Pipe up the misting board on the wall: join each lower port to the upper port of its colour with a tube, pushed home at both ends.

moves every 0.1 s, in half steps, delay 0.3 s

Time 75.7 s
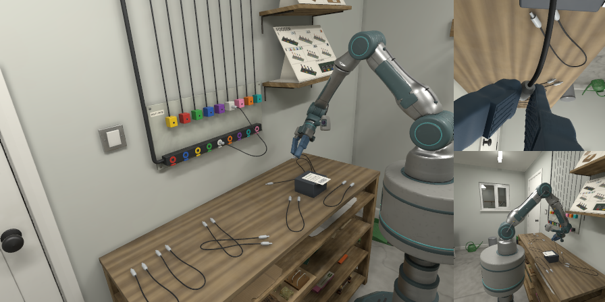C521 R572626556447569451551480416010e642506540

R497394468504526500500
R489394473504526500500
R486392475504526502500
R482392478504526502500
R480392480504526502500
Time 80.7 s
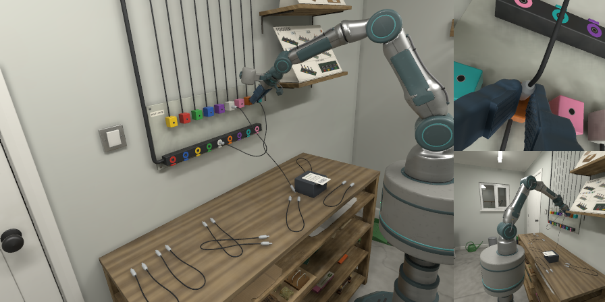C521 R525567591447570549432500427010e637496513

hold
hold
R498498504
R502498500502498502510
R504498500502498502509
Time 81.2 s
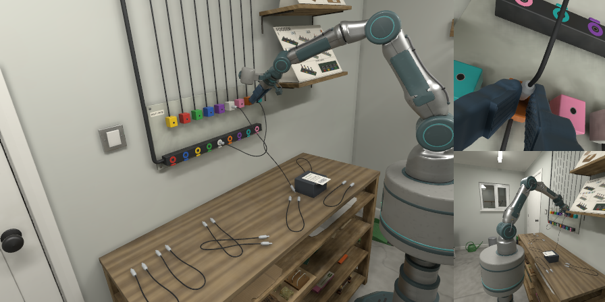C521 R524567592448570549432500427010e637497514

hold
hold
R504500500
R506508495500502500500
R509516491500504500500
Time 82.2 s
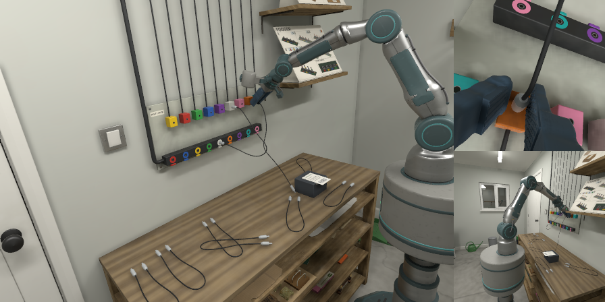C521 R526571591448569550431500428019e638496512

R502498500500500500481
hold
hold
R504496500
hold
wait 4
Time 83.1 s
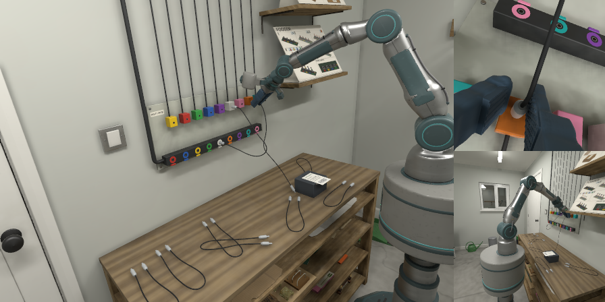C521 R526571590448569550430500428016e638496512

R496498504
R491498511
R484500518
R478502526
R475504531
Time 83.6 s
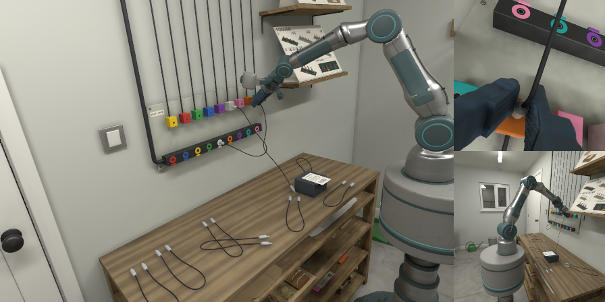C521 R526571590449569550430500428012e637497513

R469506533
R471506531
R476504526
R487502515
R498498502
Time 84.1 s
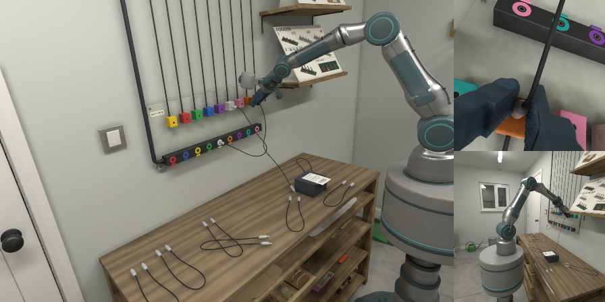C521 R525571592450570551429501429012e634499515

R502496500
hold
hold
R500496502500498502514
hold
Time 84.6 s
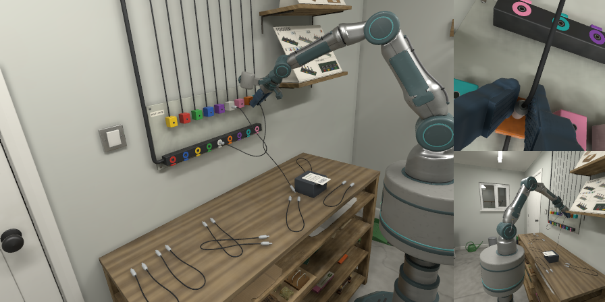C521 R525571592449570551430500429011e636497513

hold
hold
hold
R508492495
R513484489
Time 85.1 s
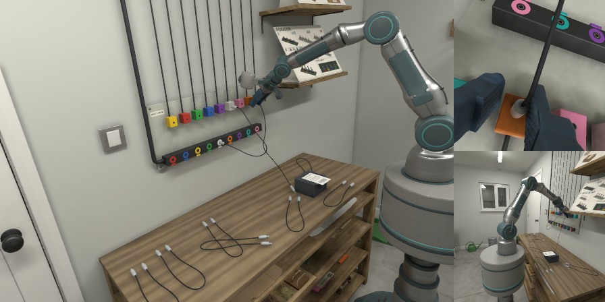C521 R524571592448569550430500428026e636497513

R522468476
R533458463500500500526
R547466447498500498500
R558486434496502496500
R563516426493502493500
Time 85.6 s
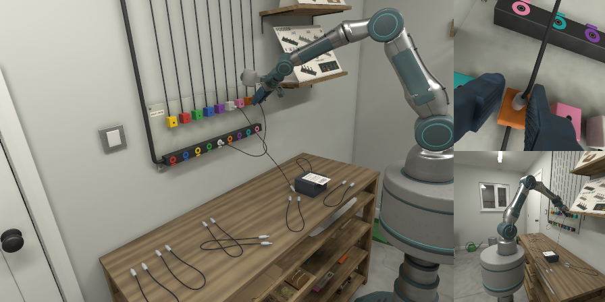C521 R528566588448569550430500428026e641494510

R563540422491502491500
R561554424491500491500
R561556422491500491500
R563556422489502491500
R563556422489502489500
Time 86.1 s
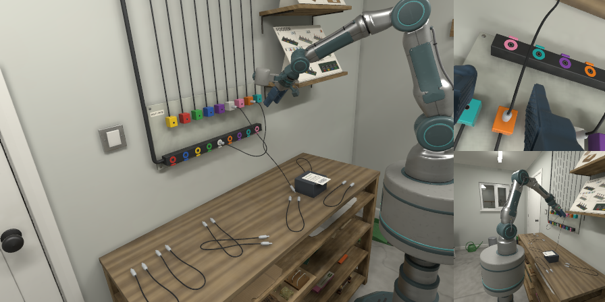C521 R543571570452574547430500429052e654488500

R561560424489502489500
R557564426489502489500
R553572429489502489500
R548578433489502489500
R538588440489502489500
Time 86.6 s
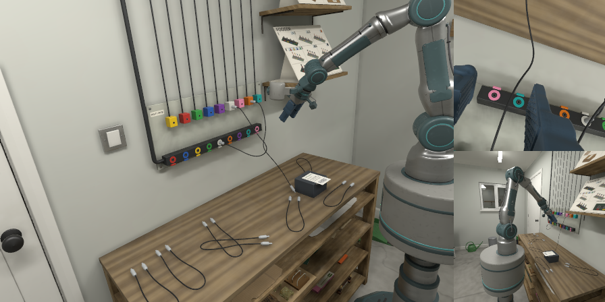C521 R558586550459581541429500430052e661486495

R529596449487502489500
R518602460487500489500
R511606469489500489500
R500608480489502491500
R493604489489502491500
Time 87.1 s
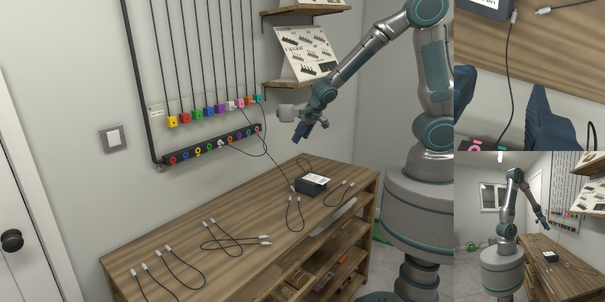C521 R566609536468588534427500431052e654487495

R489584495491500493500
R494558497496500496500
R500526498
R502506500
hold
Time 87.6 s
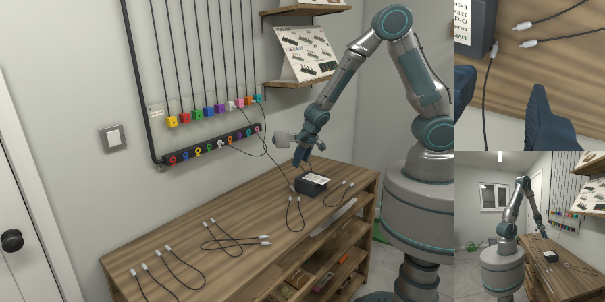C521 R565633533475593528427500432052e634495501

hold
hold
hold
R503506510501498492469
R504518520504496483500
R501532534505492473500
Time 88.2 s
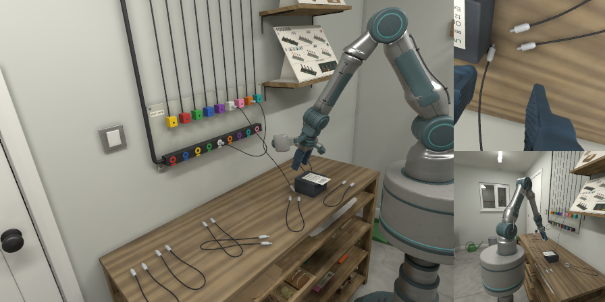C521 R564634533474593528427500432052e633496501

R502538540503492466500
R504542544498492462500
R504542544492492463500
R504542546485492467500
R504542542479492470500
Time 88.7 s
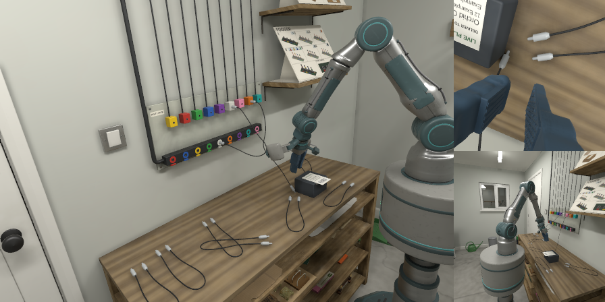C521 R564643541496596529433519428021e621504506

R504542540473492474500
R502540538470492479500
R499538536464494485500
R499536534463494492500
R499534532461494496500
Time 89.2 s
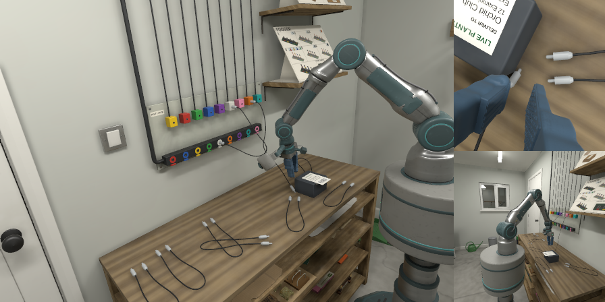C521 R564654552520597510444520420021e609519520

R501532528462492500500
R499530526462492506500
R498526524465494509500
R498520520471496509500
R499514514481496508500
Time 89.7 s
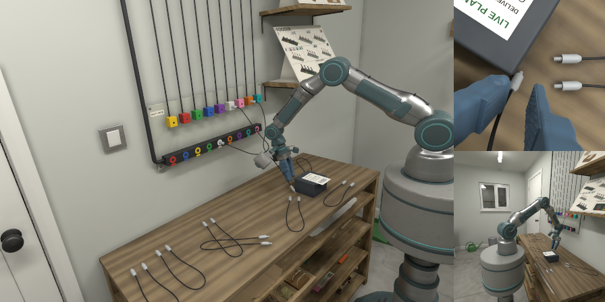C521 R563663560524595479450493414021e605535537

R501506506490498505500
hold
hold
hold
hold
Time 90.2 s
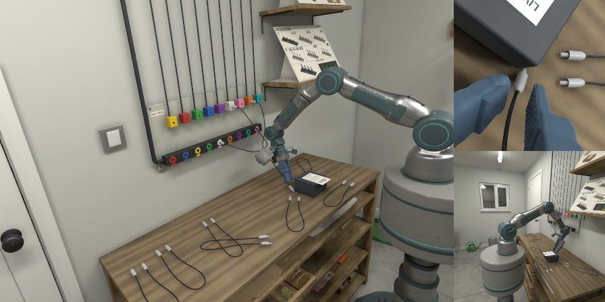C521 R563667563520591464452477415021e606542544

R500508498496502498500
R500518498491502495500
R500532496487504491500
R499538494485504489500
R503536492
R503524492496500498500
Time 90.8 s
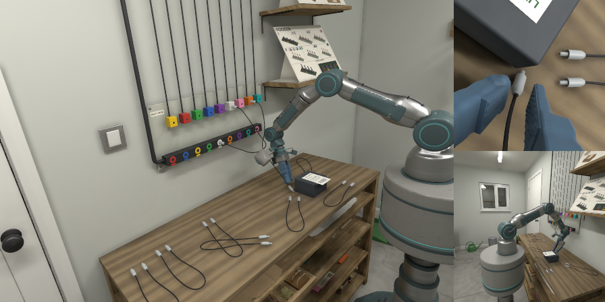C521 R563669563522589461451475416021e604549546

R505512491
R503508494
R504504498
hold
hold
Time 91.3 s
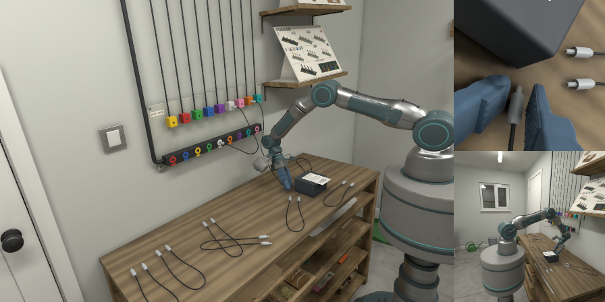C521 R563677561524586455449472419021e602556548

hold
hold
hold
hold
R500496498
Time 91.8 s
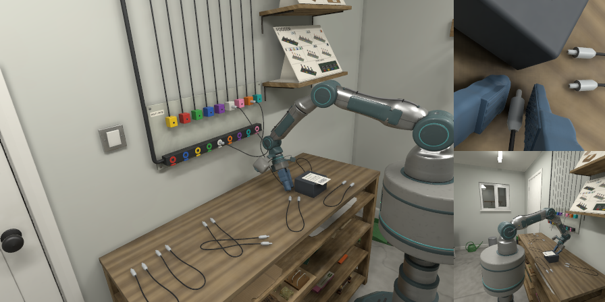C521 R563677561524586455449472419021e602556548

hold
hold
hold
hold
hold
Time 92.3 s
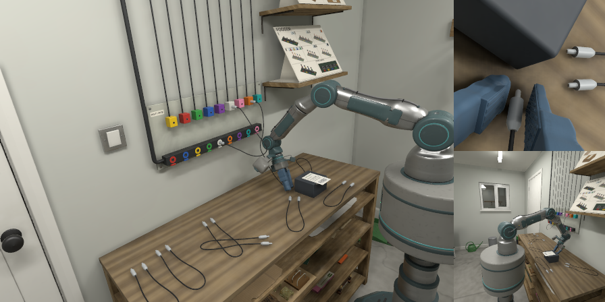C521 R563677561524586455449472419021e602556548

hold
hold
R502498498500500500479
hold
hold
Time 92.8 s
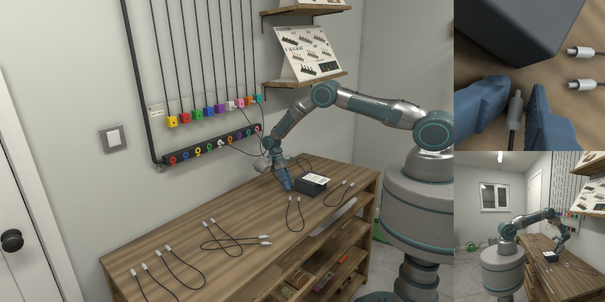C521 R563677561524586455449472419021e602556548

hold
hold
hold
R502490502
R500478504
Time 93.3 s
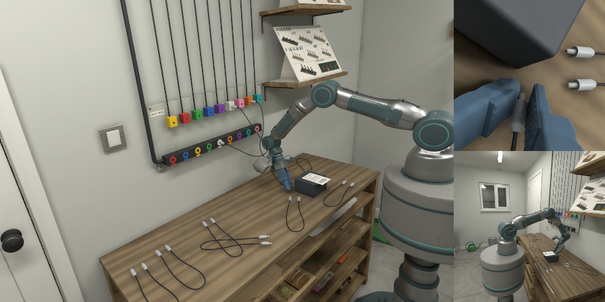C521 R563677561524586455449472419011e602556548

R498468504
R498464504
R500472502
R502484502
hold
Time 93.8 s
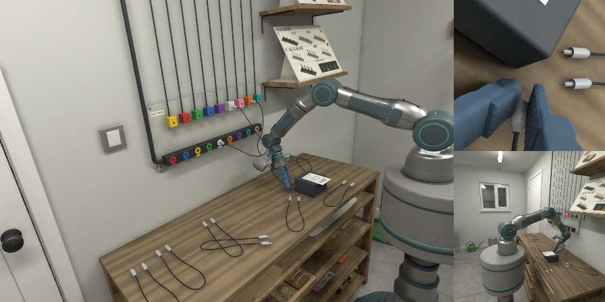C521 R562673562524586455449472419011e603553547

hold
R502498498
hold
R504498502504498498500
R511500507508492495500
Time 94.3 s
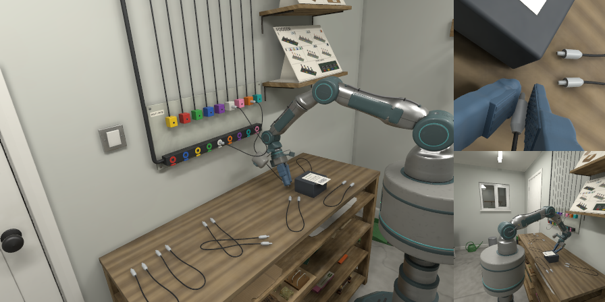C521 R562670562524586455449472419010e604552547

R515504515515486492500
R522506518519480490500
R524506522523478488500
R522508522525476486500
R518512516519482488500
R513520511511490493500
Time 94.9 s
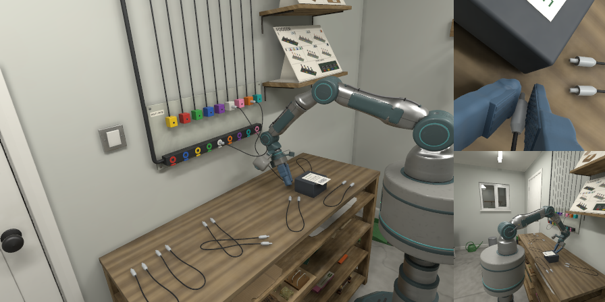C521 R565672565534588468457484411010e601551544

R509520505
R504516504502498500533
R504508500
hold
R502498498
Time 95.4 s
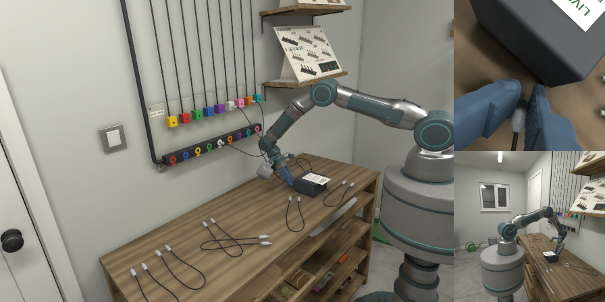C521 R568676569543589482466497406010e599554542

hold
hold
hold
R500494500
R496486498
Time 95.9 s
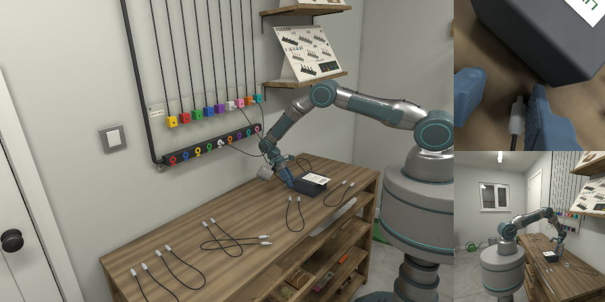C521 R568677569543589482466498406044e599554542

R490468499
R486444501
R484436504
R486440505
R492462503498500500500
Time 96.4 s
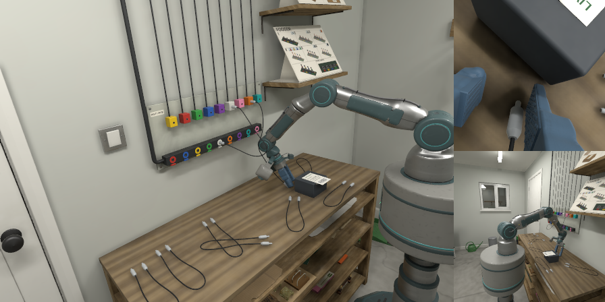C521 R567673569543589483466498406044e599551541

R498480502
hold
hold
hold
hold
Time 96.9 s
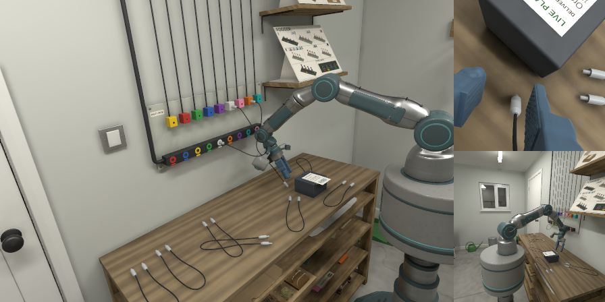C521 R564663570542589482466497406044e600548540

R500500500505500508486
R496502500511500513500
R492502501516498521500
R488504501519498526500
R486504501519498530500
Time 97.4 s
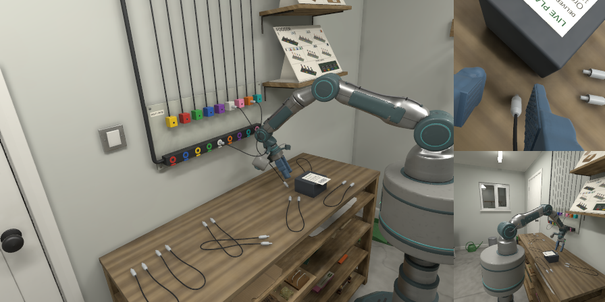C521 R564664570540590484466498406036e601545539

R486504501519498530500
R484502502519498530500
R486502501517500531500
R488500501515500527500
R494500501510500519500
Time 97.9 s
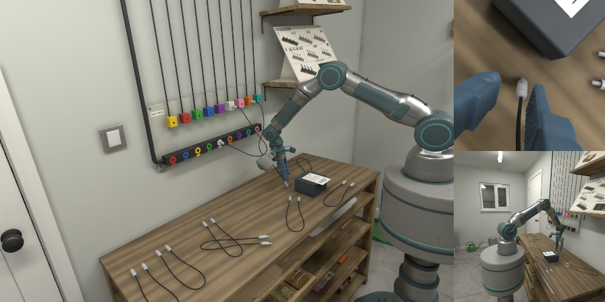C521 R560665570518598499468505406030e606533535

hold
R500498500
hold
hold
hold
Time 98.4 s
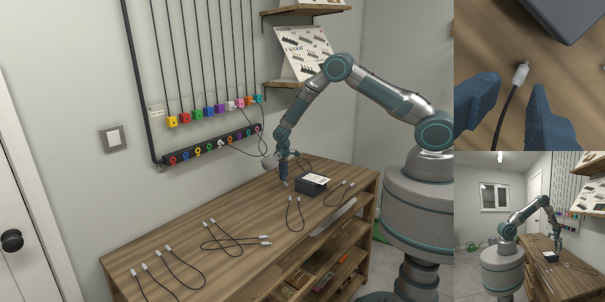C521 R558666570502600508466508406030e608528533

hold
R502506504496504500500
R503518506490506499500
R503530510482510500500
R503534510480512498500
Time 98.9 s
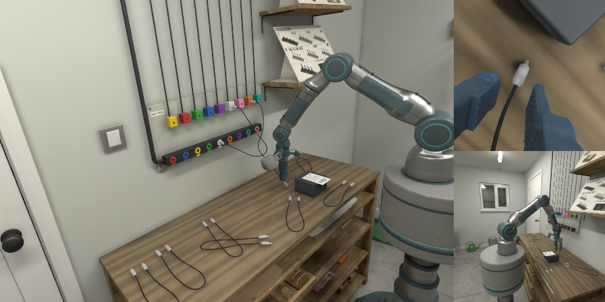C521 R558666571502600508466508406030e608529533

R503532508486510499500
R502526502
R502516498
R502508498500500500500
R502504500
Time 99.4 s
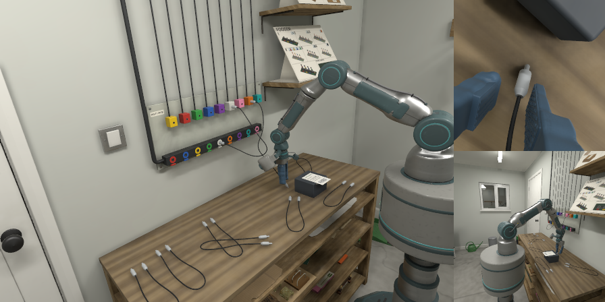C521 R558674573503600495459497409030e606538540

hold
hold
R502496498500500500470
hold
hold
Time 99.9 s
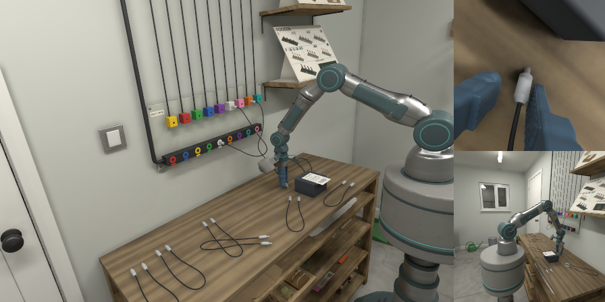C521 R558677573503600494459496409030e606539541

R502498500
hold
hold
R502496500
R500484500
R498470502
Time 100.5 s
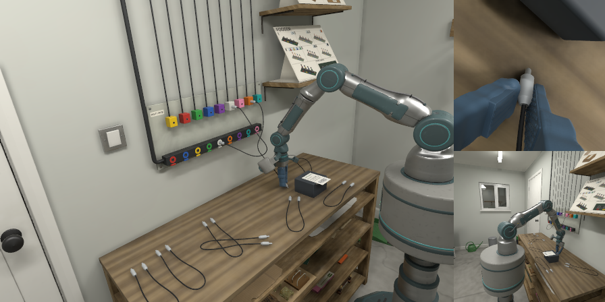C521 R558676573504600494459496409011e606539541

R498462502
R496464502
R498476500
hold
hold
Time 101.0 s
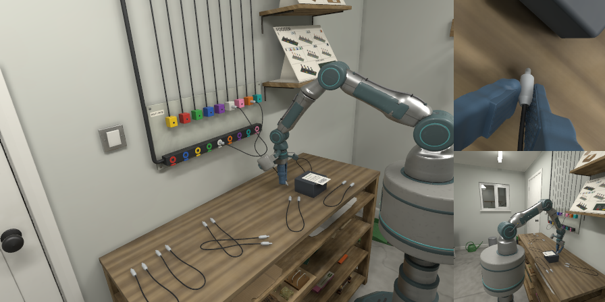C521 R557671573503600495459496409010e607535540

hold
R505486485505500508500
R507476469510502517500
R509460449517502527500
R510454437519502530500
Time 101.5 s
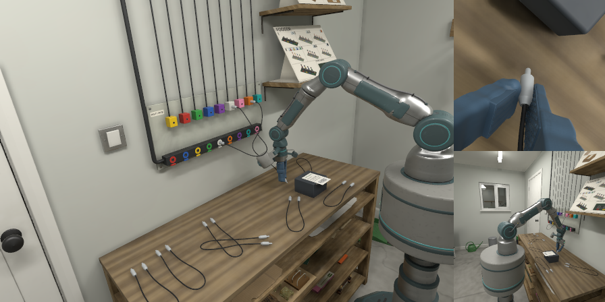C521 R557669572502600495459497409010e608533539

R509450429519502532500
R509450427519504532500
R509450431521504534500
R510450435521504534500
R508450441521504532500
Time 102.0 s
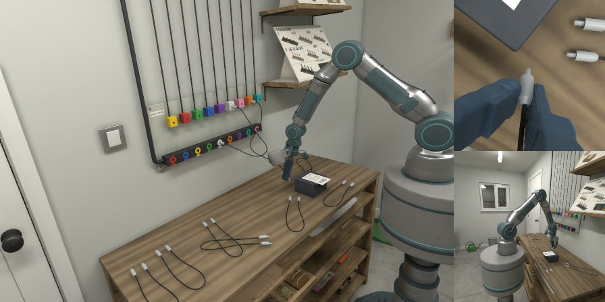C521 R559658557476596512457500410010e617514525

R505450445521506532500
R501452452523504532500
R496456458523504532500
R489458465523504534500
R481458470523504534500
